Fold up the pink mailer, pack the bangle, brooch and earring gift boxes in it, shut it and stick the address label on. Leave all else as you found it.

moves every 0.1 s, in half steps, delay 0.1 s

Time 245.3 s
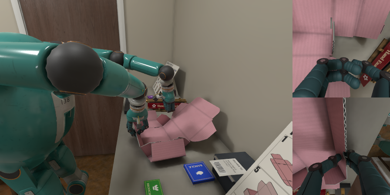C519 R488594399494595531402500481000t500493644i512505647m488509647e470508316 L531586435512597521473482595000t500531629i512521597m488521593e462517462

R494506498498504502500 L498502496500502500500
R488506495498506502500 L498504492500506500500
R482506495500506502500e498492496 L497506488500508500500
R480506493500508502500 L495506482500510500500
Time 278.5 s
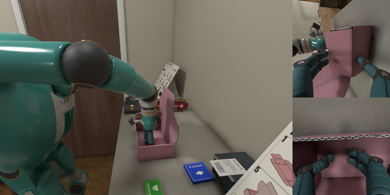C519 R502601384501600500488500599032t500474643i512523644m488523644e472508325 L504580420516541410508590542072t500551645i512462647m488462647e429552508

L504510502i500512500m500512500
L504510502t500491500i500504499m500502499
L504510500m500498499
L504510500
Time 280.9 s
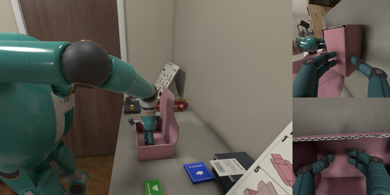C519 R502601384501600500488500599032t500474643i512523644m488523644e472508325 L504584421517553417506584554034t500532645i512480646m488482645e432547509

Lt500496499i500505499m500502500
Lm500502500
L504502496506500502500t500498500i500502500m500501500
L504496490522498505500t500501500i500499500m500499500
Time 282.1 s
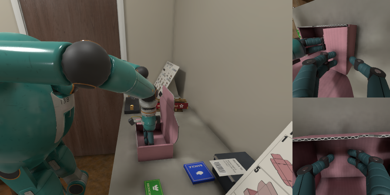C519 R502601384501600500488500599032t500474643i512523644m488523644e472508325 L505583417517587454497547588029t500528644i512480646m488483645e447528502

L506510492536494504500
L506510492536494504500
L508510492538494500500i500501500
L508510494536494496500
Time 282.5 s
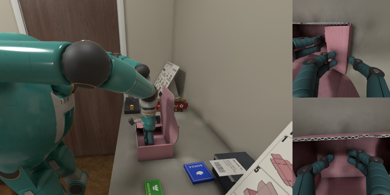C519 R502601384501600500488500599032t500474643i512523644m488523644e472508325 L505585416516597480491522597028t500526644i512479647m488483645e455521491

L508510496534498494500
L506510498530506491500
L504508496524516491500
L502508498519524489500i500501500
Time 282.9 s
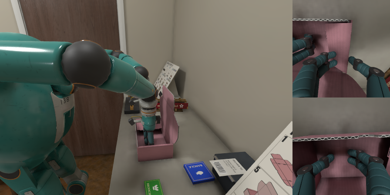C519 R502601384501600500488500599032t500474643i512523644m488523644e472508325 L506586416522598503493498600028t500526645i512480646m488483645e459517480

L500508500517528489500
L500508500519530489500
L502508500518532491500
L504508500516532491500t500499500i500502499
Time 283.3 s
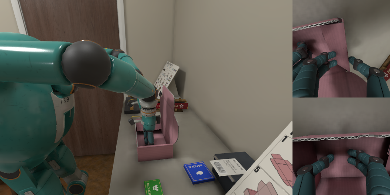C519 R502601384501600500488500599032t500474643i512523644m488523644e472508325 L506587416532594510514484598029t500527645i512479647m488483645e460516477

L504510502517530489500
L506510504517530489500e502488496
L508510506517530489500
L510510506519530489500t500499500i500504499
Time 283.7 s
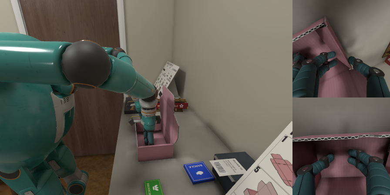C519 R502601384501600500488500599032t500474643i512523644m488523644e472508325 L507588416542590513534471590029t500526645i512478646m488483645e461514476

L510512510518530491500
L511514513519530489500i500507499
L513516513519528489500t500498500i500508499
L509516512516526491500i500510498
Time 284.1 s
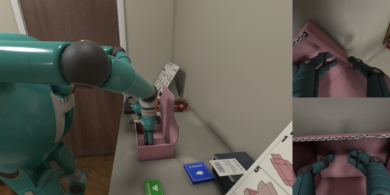C519 R502601384501600500488500599032t500474643i512524644m488523644e472508325 L508589417553584513549457576031t500527645i512474647m488483645e461512476

L507516512512520493500t500497500i500512498
L506514510512516495500i500513498
L506514510512516497500i500514498
L507514512510514496500t500496500i500515497
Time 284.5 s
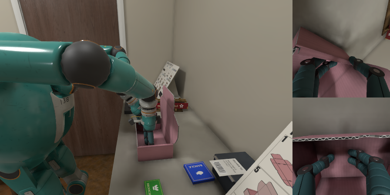C519 R502601384501600501488500599032t500474643i512524644m488523644e472508325 L507590418559580512556449565032t500528645i512475647m488483645e461511477

L507514512508512498500t500495499i500516497
Lt500494499
Li500517496
Lt500492499i500518496
Li500518495
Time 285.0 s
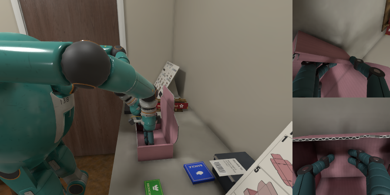C519 R502601384501600501489499599032t500475643i512524644m488524645e472508325 L507590418561578510559446561033t500529646i512475647m488483645e461511477

L510510510508502496500t500498499i500512496m500493500
L509506512513502489500t500500499i500505497m500486501
L509504512517502489500t500501499i500503497m500486501
L509502512520500495500i500502498m500490501
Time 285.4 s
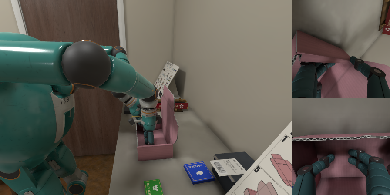C519 R502601384501600501489499599032t500475643i512525644m488524645e472508325 L508590418565575513556441558038t500530645i512475646m488475646e461512476

L509500512520500501500t500501499i500501498m500495500
L507500512520504503500t500502500i500502499m500497500
L508502510518508505500t500503500i500503499
L506504510518510505500t500503501
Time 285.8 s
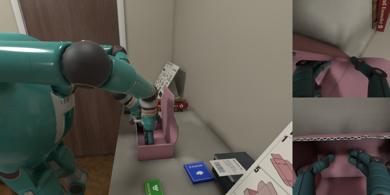C519 R502601385501600501488499599032t500476643i512525645m488525645e472508325 L509589418566572521557434549046t500532645i512468646m488468646e462511471

L506504506516512505500i500505500
L504504506514512505500
L504504508512510505500
Li500506500
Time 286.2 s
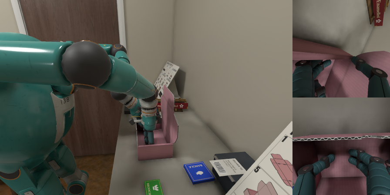C519 R502601385501600501488499599032t500476643i512526645m488525645e472508325 L509589417566572521563432538050t500534645i512467646m488467646e462509468

hold
hold
L505512512504500500500
L505518512
L505522514504502502500
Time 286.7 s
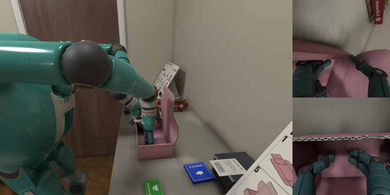C519 R502601385501600501488499599032t500476643i512526645m488525645e472508325 L509589417566572521564432536050t500534646i512467646m488467646e462509468

L505524514506502502500
L505528516t500498500i500503501
L507532516504500502500i500501501
L507534518i500501501m500502500
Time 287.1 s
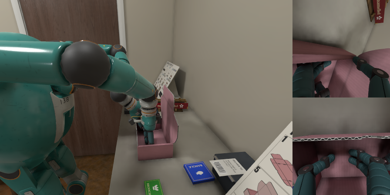C519 R502601385501600502488499599032t500476643i512526645m488525645e472508325 L509591417566572521564431534052t500538645i512471645m488467646e462510467

L507534518504500504500t500492499i500502500m500504499
L507534518
L509534520i500500501m500503500
L509532520
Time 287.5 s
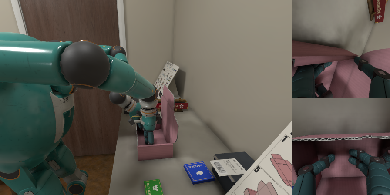C519 R502601385501600502488498599032t500476643i512526645m488525645e472508325 L509592416568570522563429532052t500541645i512473645m488470646e462511466

hold
hold
Rt500493502i500504502m500504502 L509530514496494508500i500499501m500499500
Rt500492502i500505502m500505502 L510530510492490506500t500492500i500496501m500497500
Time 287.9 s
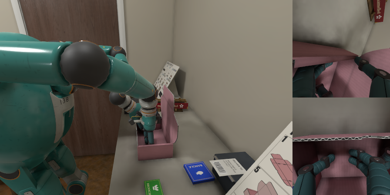C519 R502601385501600502488498599032t500476643i512526645m488525645e472508325 L509592416568570522562429532052t500542644i512473645m488471646e462512466

Rt500491502i500506502m500507502 L508526504490488506500t500494501i500493501m500494500
Rt500491502i500507502 L508518500488488505500t500494501i500492501m500494500e500506502
Rt500489503i500508502m500509502 L508506500488488505500i500493501
R494528494t500487503i500510503m500510502 L508494500488488505500t500497501i500500501m500501500
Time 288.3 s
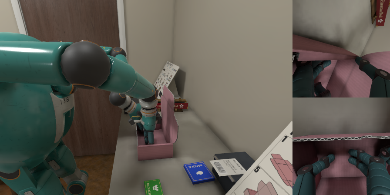C519 R502601385501600502488498599033t500475643i512526644m488525645e472508325 L509593416568570523558430541060t500543644i512467646m488466646e463513465

R496516498498502504500t500485504i500511503m500512503 L508482500488490503500t500494501i500506500m500506500
R500500502t500484504i500513503m500513503 L504470498492494502500i500508499m500506500
R500468502498502502500t500484503i500512503m500512503e500472504 L498462500494496502500i500498499m500497500
R500432502i500507501m500509501 L490460502i500495500
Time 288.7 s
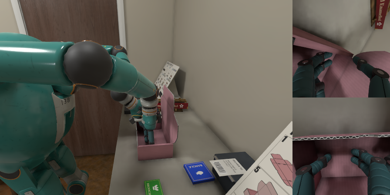C519 R502600385499600501489499599054t500464646i512535647m488534647e472508325 L510587415566572522556433548050t500537645i512471646m488470646e463511467

R498410500t500502499i500498499m500499499 L488460503
R496418498t500507499i500495499m500495499 L488470503
R498452498t500508499m500494499 L492486502
R500488498 L496500500i500499500
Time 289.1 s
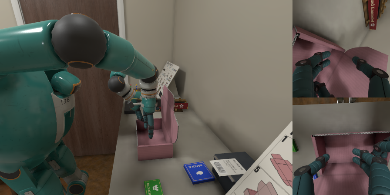C519 R503581385500600501490499599055t500463646i512535647m488536647e471497322 L507578416566572522556434549055t500537646i512465647m488465646e463504470

Ri500498500
hold
R498506500 L500506500
hold
L498508500
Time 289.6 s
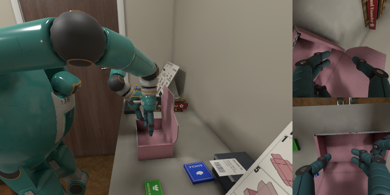C519 R503580385500600501490499599050t500466646i512533647m488533647e471496322 L507578416566572522556434549055t500537646i512465647m488464646e462504470

L498510500
hold
hold
hold
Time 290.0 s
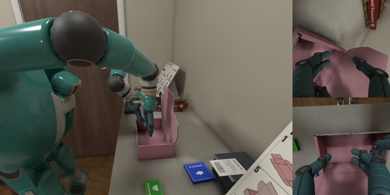C519 R502581385500600500490499599050t500466646i512533647m488533647e471496322 L507579416566572522556434549055t500537646i512465647m488464646e463504470

R504496456500500498500t500494500i500506500m500506500 L491500512492490506500
R508486412500500494500t500485500i500515500m500514500e473478427 L485496523483478511500
R509482394500500494500t500477500i500523500m500522500e464474416 L483494525479474511500
R509484396500500494500t500480500i500521500m500520500e462482420 L483494525479474511500
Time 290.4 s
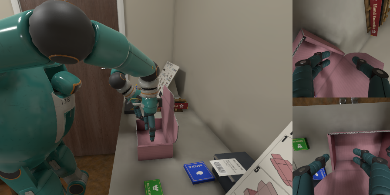C519 R504578373503600501490500599066t500458646i512541647m488541647e468494314 L505578419560577523553441560055t500537646i512465647m488464646e462504473

R511494396500500496500e460490424 L483496527479474513500
R513500397500500496500i500506499e459494430 L485494527479474513500
R517502397500500494500e457498436 L485492525479476511500
R523506401500500494500e462504448 L483494525479476513500
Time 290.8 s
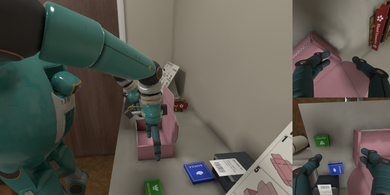C519 R507576350507600501490499599098t500442646i512558647m488557647e459490297 L501576425549585520544456578055t500537646i512465647m488464646e460504481

R548508424500500492500e483508475 L485492525479474513500
R572514453500500492500e510518506 L485496527479474511500
R593516486500500492500e532528534 L485496529479474511500
R600514513500500492500e543532554 L487490529479474511500
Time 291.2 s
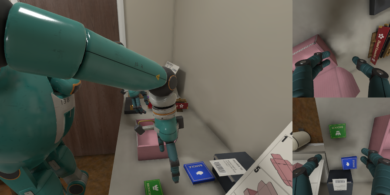C519 R519578335513599502490499599099t500442646i512558647m488557647e455493291 L497575430538591514531473591055t500537646i512465647m488464646e457504491

R586534534500500494500e551542571 L483494527479474513500
R574542550 L483494527481476513500
R552540549 L485494527481476513500
R532532538 L485494527479474511500
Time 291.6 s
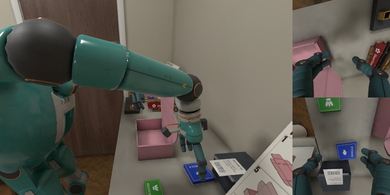C519 R537585343516599503490499599099t500442646i512558647m488557647e465501305 L494572436527596506515489598055t500537646i512465647m488464646e452504500

R515518521 L483492527479474511500
L483492525479476511500e470494539
R500502500500500498500 L487494519484480509500
L491498514490486508500
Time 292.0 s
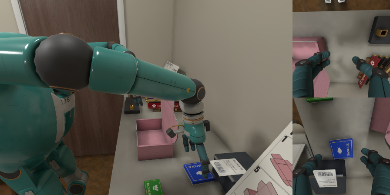C519 R540588347516599502490499599099t500442646i512558647m488557647e468505312 L490571441520598496496505600055t500537646i512465647m488464646e446504509

L496502508
R500500500
hold
hold
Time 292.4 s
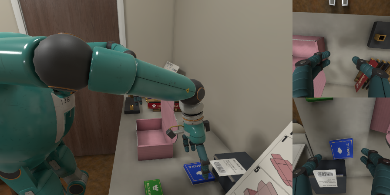C519 R540588347517599502490499599099t500442646i512558647m488557647e468505312 L489571443517598494491508599055t500537646i512465647m488464646e443504511

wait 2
L500498500
L500496500
L500496500
hold
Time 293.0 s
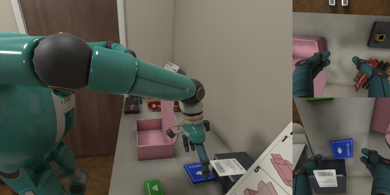C519 R540588347517599502490499599099t500442646i512558647m488557647e468505312 L489570443517598494492508599055t500537646i512465647m488464646e443504511

hold
R500504500t500501500i500499500
R502516500500496500500t500505500i500495500m500496500
R502530500500490500500
R504546502500490500500 L500502500498500500500
